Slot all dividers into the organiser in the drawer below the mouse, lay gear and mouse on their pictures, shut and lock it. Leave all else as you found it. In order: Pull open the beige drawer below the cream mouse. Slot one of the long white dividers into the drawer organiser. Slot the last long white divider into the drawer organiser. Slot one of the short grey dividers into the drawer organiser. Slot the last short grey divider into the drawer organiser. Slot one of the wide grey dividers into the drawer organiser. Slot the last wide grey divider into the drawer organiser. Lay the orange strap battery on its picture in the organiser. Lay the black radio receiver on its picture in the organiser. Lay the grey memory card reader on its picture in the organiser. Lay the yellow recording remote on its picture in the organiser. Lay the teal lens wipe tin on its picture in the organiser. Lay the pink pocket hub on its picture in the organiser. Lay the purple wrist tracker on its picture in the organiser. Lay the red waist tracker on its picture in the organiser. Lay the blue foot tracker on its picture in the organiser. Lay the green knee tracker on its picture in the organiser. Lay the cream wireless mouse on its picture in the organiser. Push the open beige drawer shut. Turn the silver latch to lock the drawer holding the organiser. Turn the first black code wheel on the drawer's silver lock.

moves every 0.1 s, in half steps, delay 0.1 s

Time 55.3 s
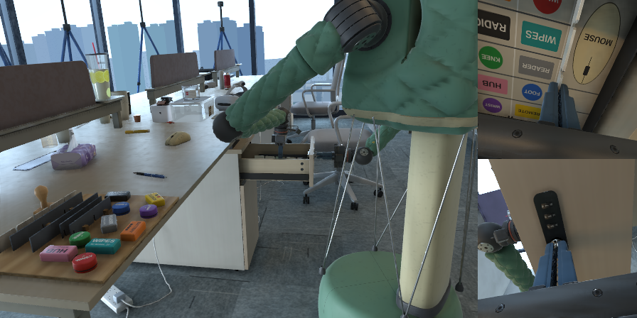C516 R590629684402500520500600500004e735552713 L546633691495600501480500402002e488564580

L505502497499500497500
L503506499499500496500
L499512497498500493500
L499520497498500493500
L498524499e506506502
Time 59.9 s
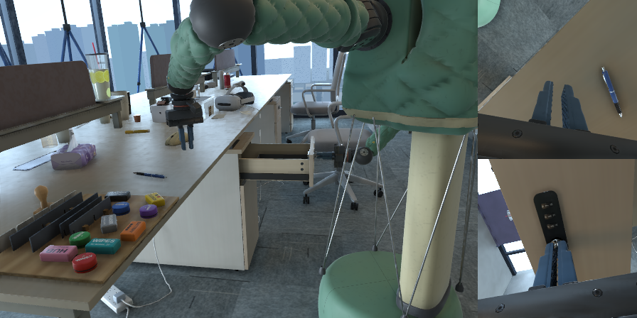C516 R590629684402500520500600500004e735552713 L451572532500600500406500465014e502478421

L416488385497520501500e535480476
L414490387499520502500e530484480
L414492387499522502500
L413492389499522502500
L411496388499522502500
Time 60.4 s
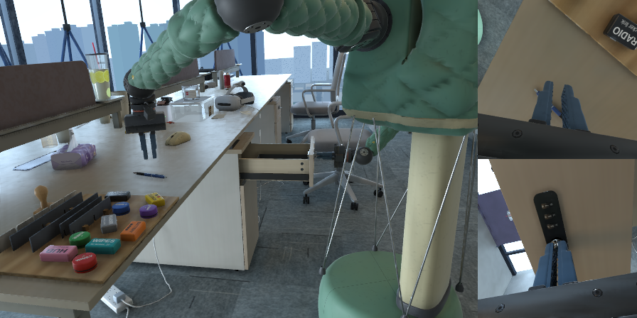C516 R590629684402500520500600500004e735552713 L428570502500600500401500484014e510473415

L410498390500520500500
L408500389500520500500e490512505
L406504390499522502500e479520512
L403506392499522502500
L406510397497522501500
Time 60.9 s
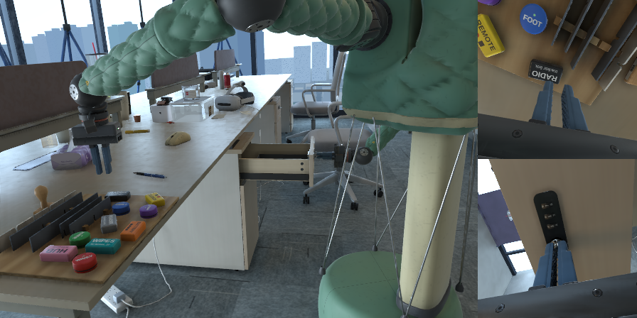C516 R590629684402500520500600500004e735551713 L406570476501600500400501500014e509474416

L405510401497520501500
L417512415499518502500
L431512430499516502500
L453510452499512502500
L471506473
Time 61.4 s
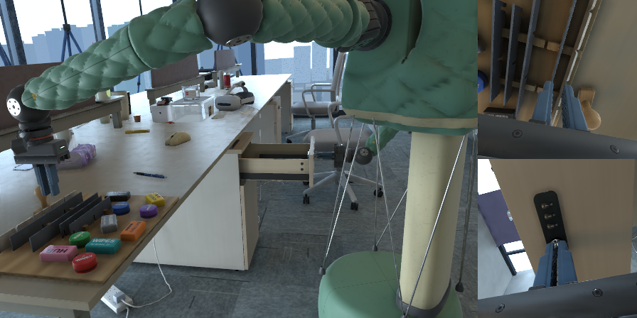C516 R590629684402500520500600500004e735551713 L382574450501600500402501519014e498480424

L487500489497502501500
hold
hold
hold
hold
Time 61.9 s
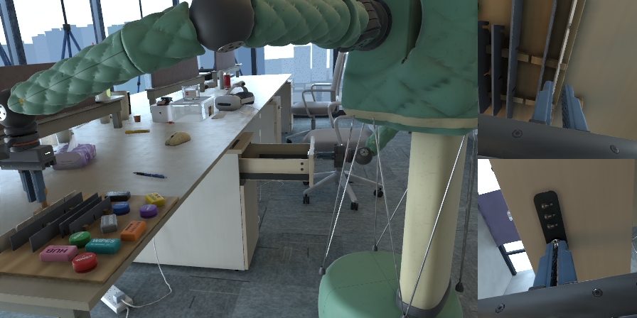C516 R590629684402500520500600500004e735551713 L379575448500600499402501520014e497481425

hold
L504496501
hold
hold
L504496501
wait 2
L504514499
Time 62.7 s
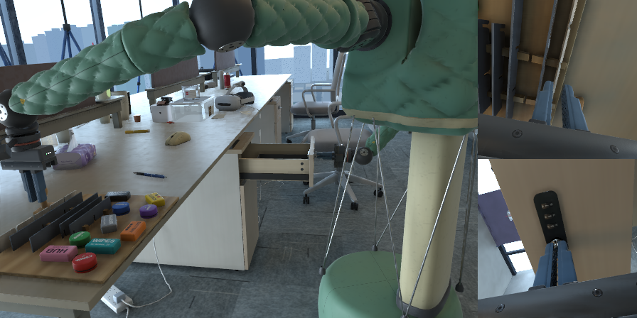C516 R590629684402500520500600500004e735551713 L379575448500600499402500520014e497481425

L506534502501500503500
L506544502
L504536501
L504520501
hold
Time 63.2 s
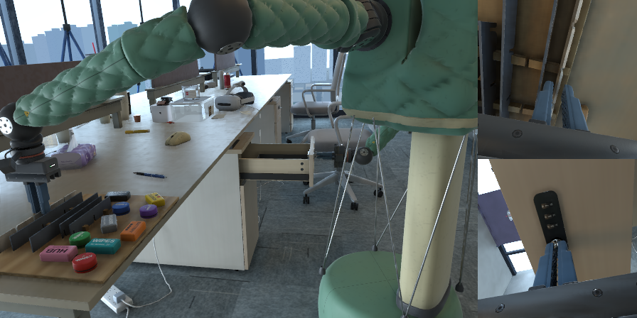C516 R590629684402500520500600500004e735551713 L379584448499600500402499520014e496482426

hold
hold
L502496501500500500486
hold
hold
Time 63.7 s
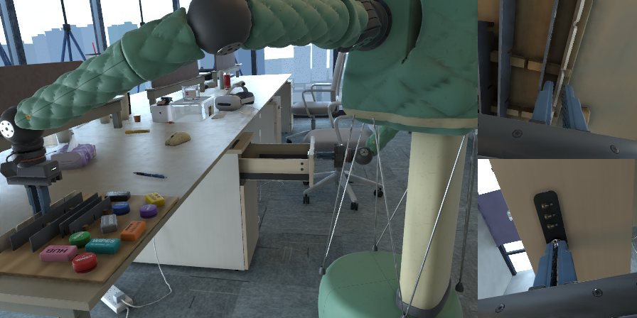C516 R590629684402500520500600500004e735551713 L380585449499600500402500520007e495482426

hold
L503492499
L503474499
L504448501500498500500
L511406510500494500500
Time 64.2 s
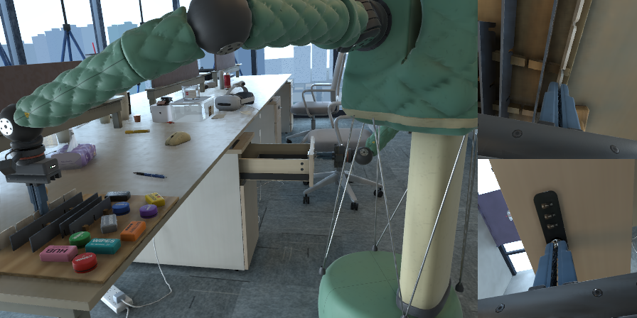C516 R590629684402500520500600500004e735551713 L380580449500600500402500520002e497481425

L526376523500490500500e532482473
L557378555502484501500
L588404589503480499500
L608440612501478498500
L611466622501478498500
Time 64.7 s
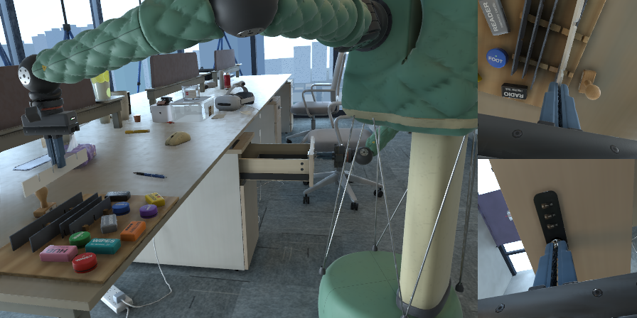C516 R590629684402500520500600500004e735552713 L395556465499600500400499506002e509474416

L614486627503478499500e527490484
L616494632503478499500e516496491
L613500629503478499500e503500499
L612506630503478499500e492500506
L612508637503478499500e479510512
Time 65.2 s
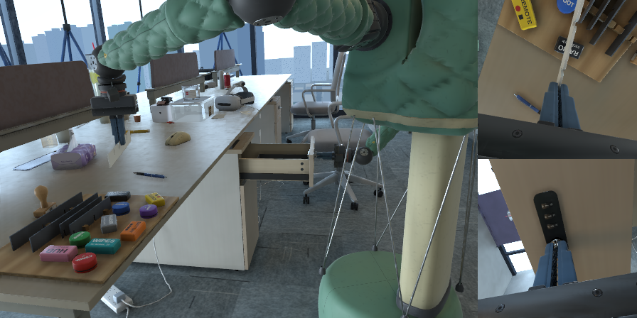C516 R590629684402500520500600500004e735551713 L423554497499600500401499486002e514471413

L612512637503478499500e468518519
L605510634503478499500
L608514637503478499500
L604512636501478498500
L605514641503478499500
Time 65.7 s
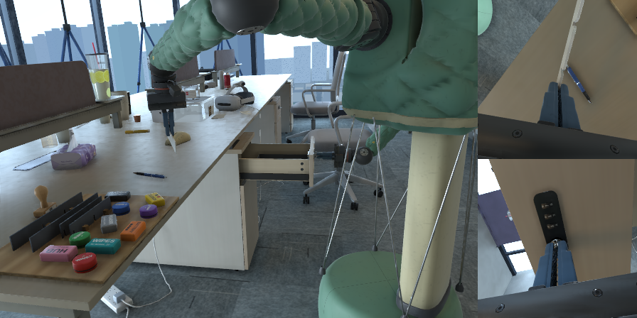C516 R590629684402500520500600500004e735551713 L450558532499600501406499467002e504476420

L603514640503478499500
L601514639503478499500
L597512638500478500500
L598514642500478500500
L593514639502478501500e400570633
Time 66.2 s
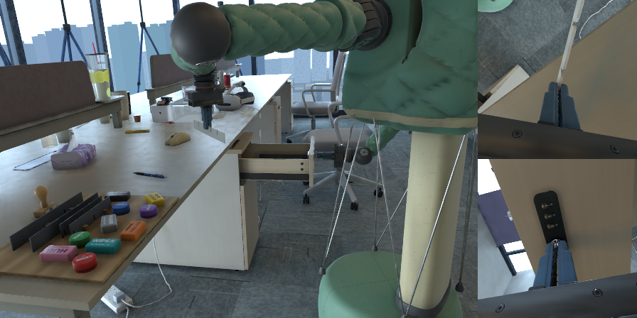C516 R590629684402500520500600500004e735551713 L473562564498600501413499451002e485488436

L594514641503478499500
L590512640502478501500
L589514637502478501500
L586514639502478501500e437572681
L583516637502480501500e450564686
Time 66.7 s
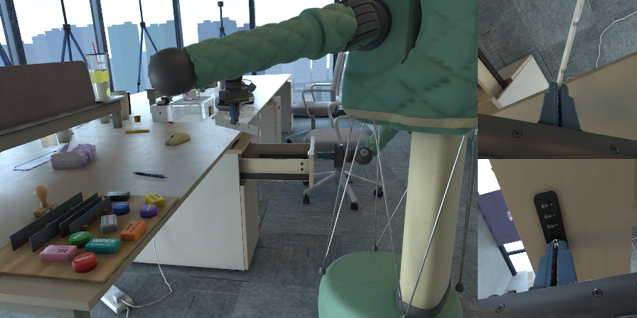C516 R590629684402500520500600500004e735551713 L498567603498600502426499433002e460510483

L582516639502480501500e466562691
L581518637500480500500e481562688
L581520641502478501500e496560688
L580522645502478501500e510558689
L576524644502478501500e524554679
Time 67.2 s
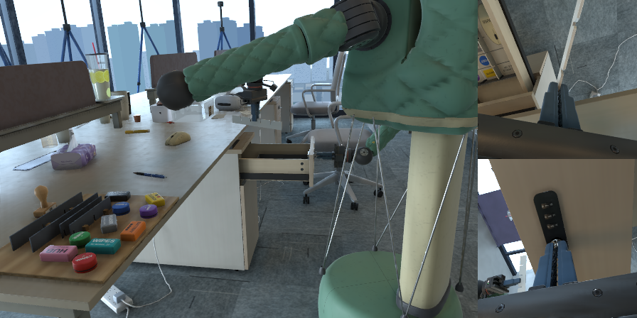C516 R590629684402500520500600500004e735551713 L518572640497600501439499420002e455525532

L575528647502478501500e536550675
L571534646502478501500e547546663
L568540643502478501500e555542651
L564550642502478501500e566542644
L560562641504478501500e574544632
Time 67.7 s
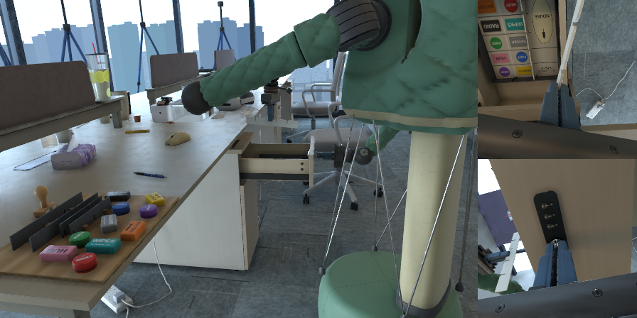C516 R590629684402500520500600500004e735552713 L537582678496600500456499410002e468536574

L555580632504478501500e579548615
L547598623502478501500e584552602
L535616598502478501500e580556575
L525632572504480501500e572562549
L511630542504484501500e559558526
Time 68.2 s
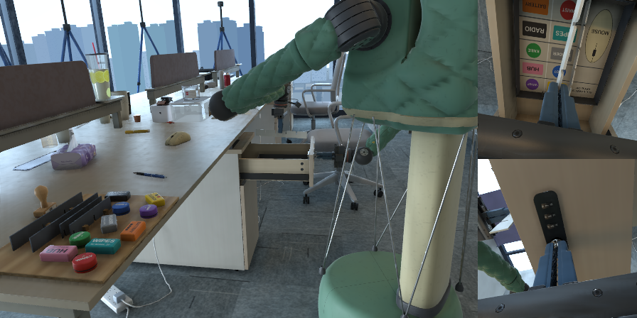C516 R590629684402500520500600500004e735552713 L549609707496600500475499403002e488549597

L503614522502488501500e545550511
L496584505e529536501
L494554498e518524497
L495526496502500501500e509512499
hold
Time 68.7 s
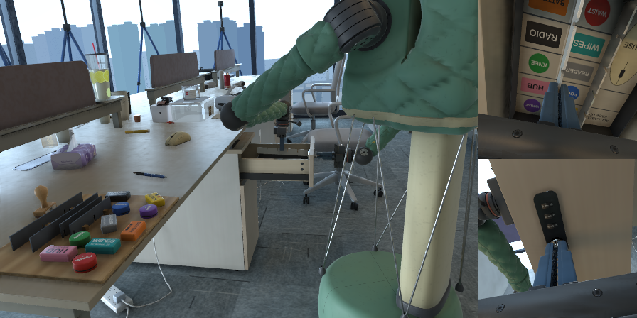C516 R590629684402500520500600500004e735552713 L549628710495600500480499402002e495557598

hold
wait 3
L497498495
hold
L497498495
hold
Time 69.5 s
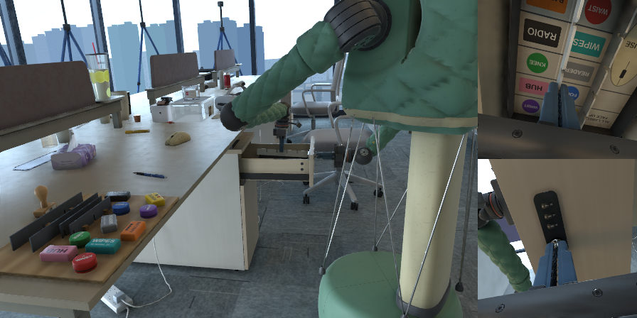C516 R590629684402500520500600500004e735552713 L549629710495600501480500402002e494558597

hold
hold
L504496499
L506498500500498500500
L504506499
L501514498
